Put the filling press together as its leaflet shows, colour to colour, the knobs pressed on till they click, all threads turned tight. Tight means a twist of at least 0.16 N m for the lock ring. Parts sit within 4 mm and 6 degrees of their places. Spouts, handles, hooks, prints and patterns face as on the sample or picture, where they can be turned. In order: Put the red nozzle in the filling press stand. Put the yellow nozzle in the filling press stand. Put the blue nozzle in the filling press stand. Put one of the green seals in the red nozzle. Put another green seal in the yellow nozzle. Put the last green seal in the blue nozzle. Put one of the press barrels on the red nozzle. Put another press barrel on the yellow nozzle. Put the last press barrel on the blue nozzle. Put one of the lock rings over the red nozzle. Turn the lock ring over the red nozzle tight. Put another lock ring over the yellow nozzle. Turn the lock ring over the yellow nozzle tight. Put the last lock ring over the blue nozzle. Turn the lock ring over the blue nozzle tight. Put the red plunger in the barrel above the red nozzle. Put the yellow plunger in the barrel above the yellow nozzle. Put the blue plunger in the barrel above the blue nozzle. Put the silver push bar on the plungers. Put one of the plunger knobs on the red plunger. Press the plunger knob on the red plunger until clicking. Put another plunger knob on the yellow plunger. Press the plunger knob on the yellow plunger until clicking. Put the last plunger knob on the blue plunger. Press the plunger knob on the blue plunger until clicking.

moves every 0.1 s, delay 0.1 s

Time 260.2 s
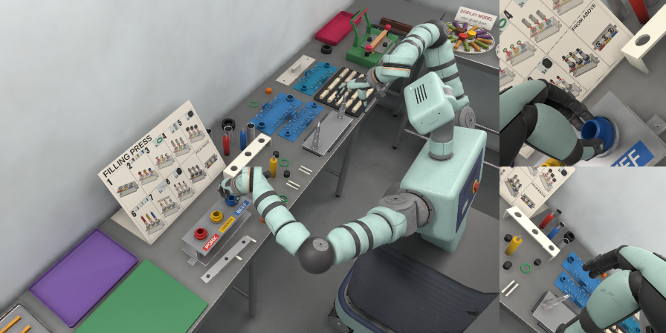C549 R583714505501600500419501559081t513490603i518589604m503590605e650678548 L487773455503600502581499441021t513478604i518444605m503444605e544728377

L501498500500504500500t500500499i500499500m500499500
Lt500501500i500498500m500498500
Lt500501500i500498500m500497500
L502493500t500502500i500497500m500497500
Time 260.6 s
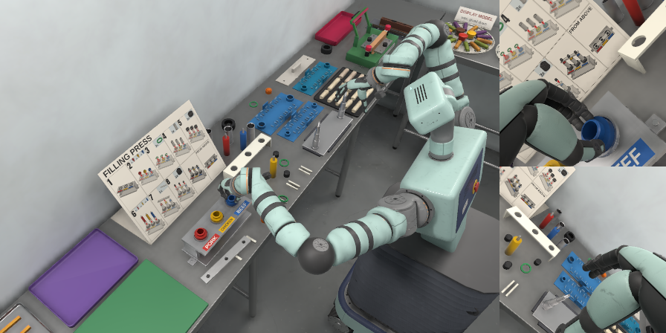C549 R583714504501600500419501559081t513490603i518589604m503590605e650678548 L487773455503600502578499438023t513479604i518443606m503444605e545728377

L502486500t500504500i500495500m500494500
L502483501
L502484501i499498500m500497500
L501489500
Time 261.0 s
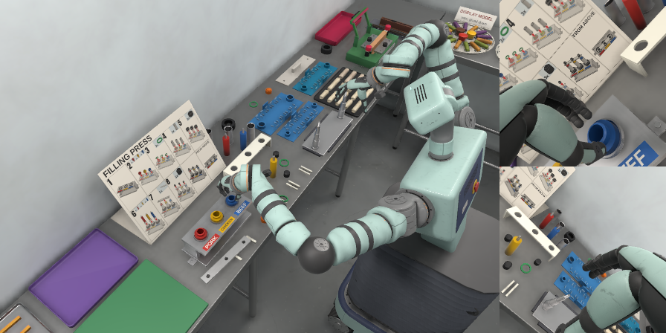C549 R583714504501600500419501559081t513490603i518589604m503590605e650678548 L487769455503600502578499438031t513482604i518438606m503438605e545727377

hold
hold
hold
Lt500501500i500499500m500501500
Lt500507501i499492501m501507497
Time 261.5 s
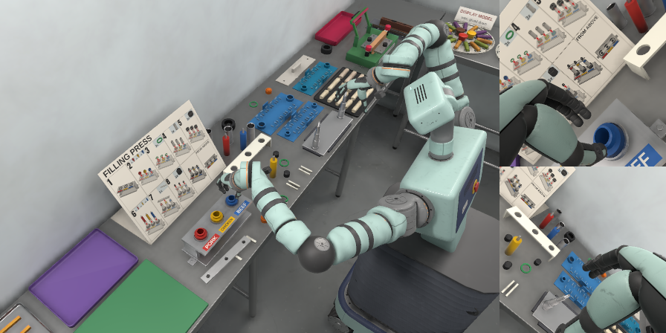C549 R583714504501600500419501559081t513490603i518589604m503590605e650678548 L487766455503600502578499438033t513483604i517438606m503437605e545727377

Lt500516501i498483500m501519483
Lt500523500i496478499m502524467
Lt500521498i496482497m501517463
Lm501506476
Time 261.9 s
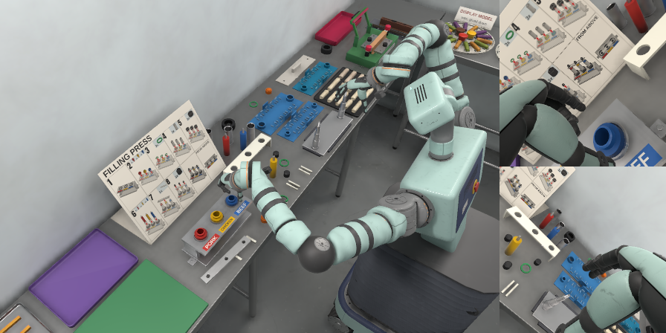C549 R583714504501600500419501559081t513490603i518589604m503590605e650678548 L487766455503600502578499438050t513501605i515417606m504461580e545727377

hold
Lm500500497
hold
L505500502499502500500t500495501i500505499
L512503505498504501500t500491500i500511492
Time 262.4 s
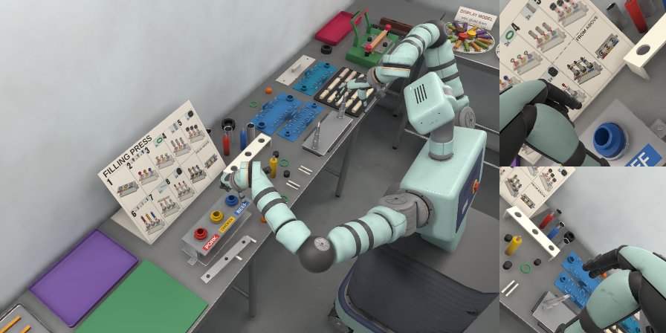C549 R583714504501600500419501559081t513490603i518589604m503590605e650678548 L487766455503600502578499438059t512510603i513415605m505463563e545727377

L520506508497508502500t500488495i500512490
L527510511496511502500t500487488i500509487
L532513514494514502500t500489488i500502494
L535514516493515502500t500496493i500502496
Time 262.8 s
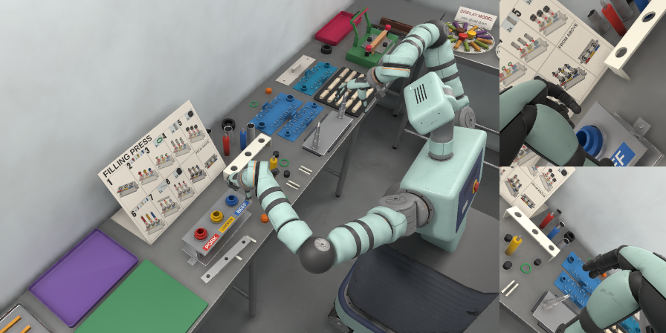C549 R583714504501600500419501559081t513490603i518589604m503590605e650678548 L495770459500600498571498430038t513497599i513429595m505463563e545727377

L537515517493516503500t500498498i500500499
L538516517494517503500t500498501i500504499m500500498e495503509
L538515516494516502500t500500499i500501499m500500499
L538515516493516502500t500499500i500501500
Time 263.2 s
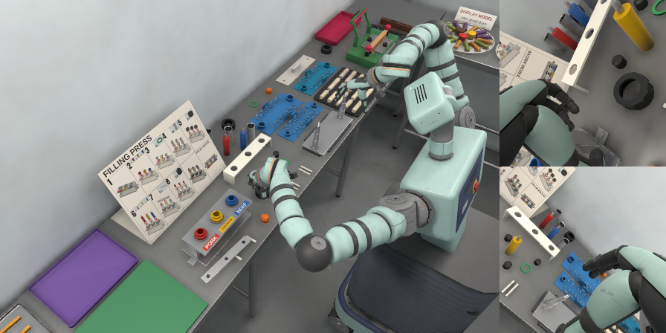C549 R583714505501600500419501559081t513490603i518589604m503590605e650678548 L510777466494599488552493415031t513491593i513431592m505463562e543729379

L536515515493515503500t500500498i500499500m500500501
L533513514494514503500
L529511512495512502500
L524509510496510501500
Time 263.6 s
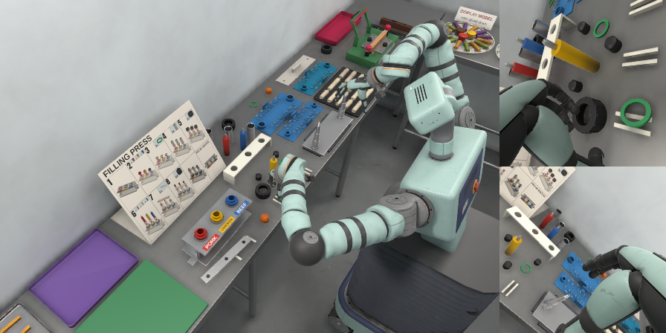C549 R583714505501600500419501559081t513490603i518589604m503590605e650678548 L525784472486597480532485406031t513491591i513431591m505463562e539732385

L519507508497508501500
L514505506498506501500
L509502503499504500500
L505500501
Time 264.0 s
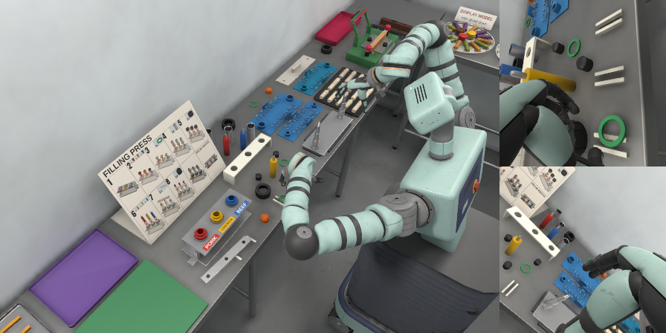C549 R583714505501600500419501559081t513490603i518589604m503590605e650678548 L533788476481596477520481404031t513491591i513431591m505463563e537734390

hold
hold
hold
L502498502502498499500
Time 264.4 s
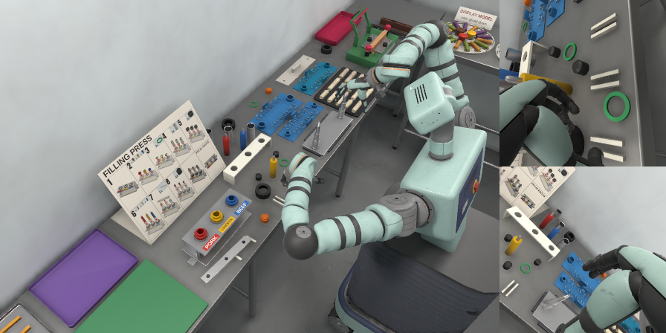C549 R583714504501600500419501559081t513490603i518589604m503590605e650678548 L534789476481596477518481404031t513491591i513431591m505463563e537735390

L504498503504495498500
L506499503507493496500
L508499504509491494500
L508499505510490494500
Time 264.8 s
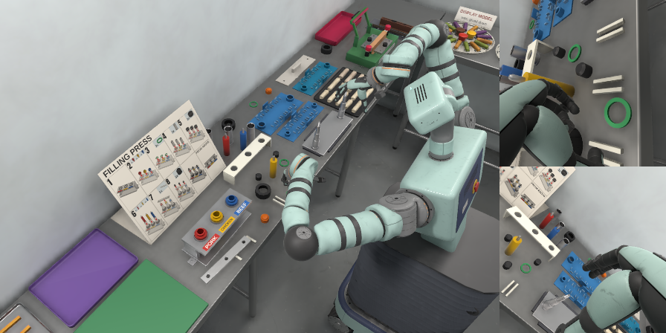C549 R583714505501600500419501559081t513490603i518589604m503590605e650678548 L535789477486597482524486404031t513491591i513431591m505463563e537735389

L508499505509491494500
L507499504508492495500
L506499503507493496500
L505499502505495497500
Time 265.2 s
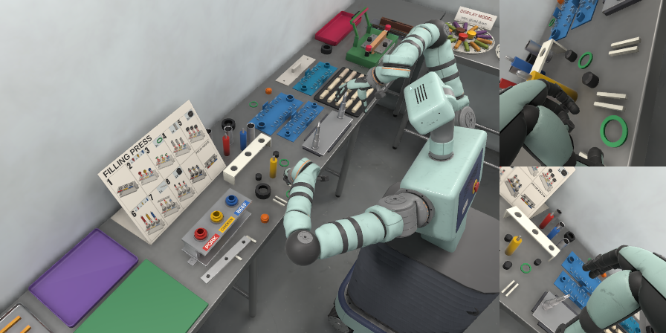C549 R583714504501600500419501559081t513490603i518589604m503590605e650678548 L539789479497600495537496407031t513491591i513431591m505463563e538736387

L504499502504497498500
hold
hold
hold
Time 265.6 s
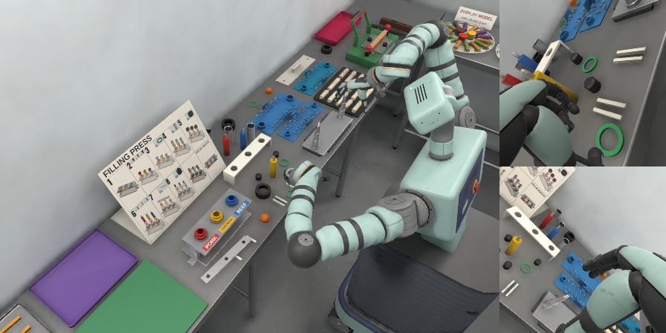C549 R583714505501600500419501559081t513490603i518589604m503590605e650678548 L540790480500600501541501409031t513491591i513431591m505463563e539737386

hold
hold
L501499499
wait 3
L502508500500499500500
L502517501
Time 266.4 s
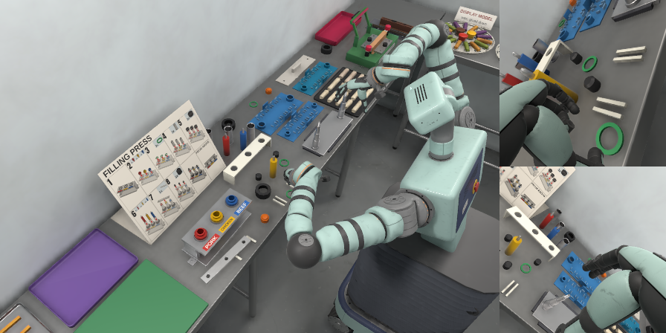C549 R583714504501600500419501559081t513490603i518589604m503590605e650678548 L540790480500600501541501409031t513491591i513431591m505463563e539737385

L501520501
L501520500
L501514500
L502508500
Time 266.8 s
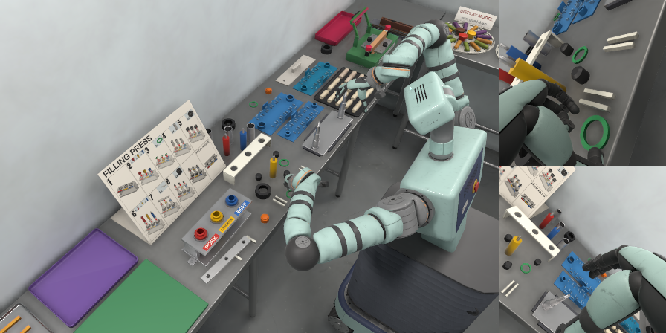C549 R583714505501600500419501559081t513490603i518589604m503590605e650678548 L540799480500600500542500409031t513491591i513431591m505463563e538742386

L502503500
hold
hold
Lt500498500i500503500
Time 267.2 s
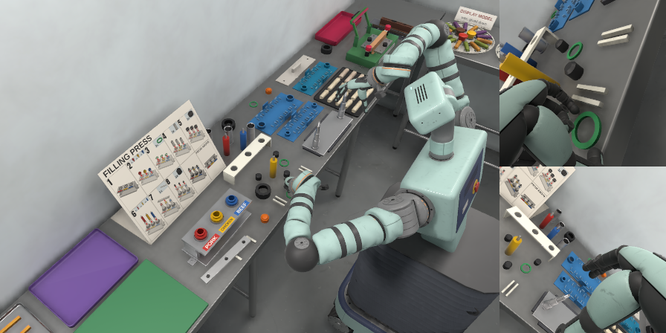C549 R583714504501600500419501559081t513490603i518589604m503590605e650678548 L540801480500600500542500409031t512490591i513431591m505463563e538744386

Lt501495500i501505500
hold
Lt501495500i500502500
Lt500497499i500502499m500500499
L501499500m500500497
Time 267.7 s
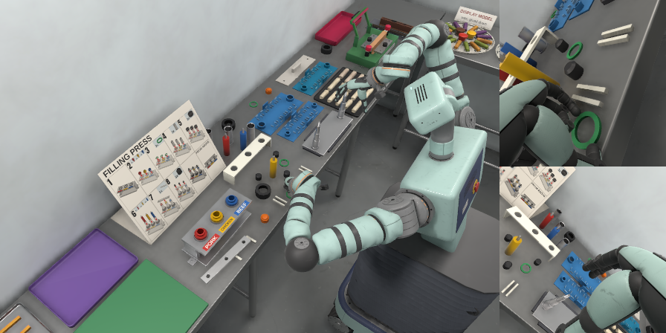C549 R583714504501600500419501559081t513490603i518589604m503590605e650678548 L540801480500600501542500409024t513486591i514436591m505463563e538744387

L501499500
Li500501500m500500497
Li500502500m500500497
Lt501499500
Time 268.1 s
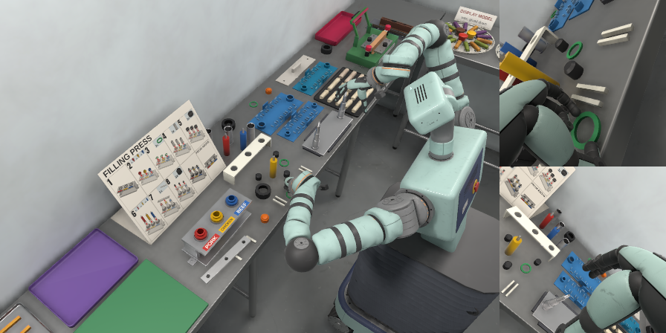C549 R583714504501600500419501559081t513490603i518589604m503590605e650678548 L540801480500600501542501409022t513485590i514437591m505463559e538744386

hold
Lt500498500
Lt500498500i500502500
hold
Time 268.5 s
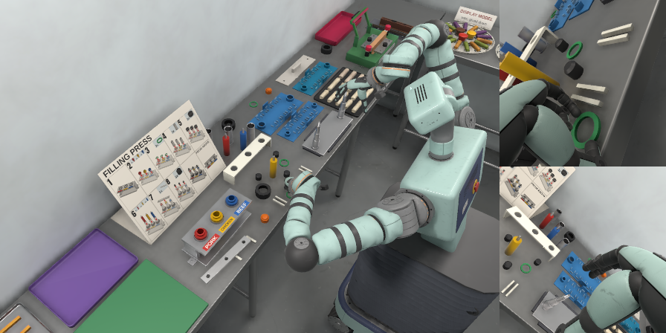C549 R583714505501600500419501559081t513490603i518589604m503590605e650678548 L540801480500600501542500409020t513484590i514438591m505463557e538744386

hold
L501489500
L501477500m500500501
L501465500
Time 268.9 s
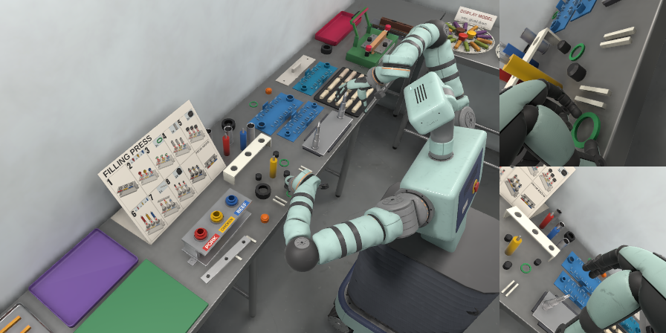C549 R583714504501600500419501559081t513490603i518589604m503590605e650678548 L540798480500600501542500409019t513483590i514439591m505463557e538743386

L499457498m500500502
L489456491
L478460482
L468471475500501500500i500500501m500500501
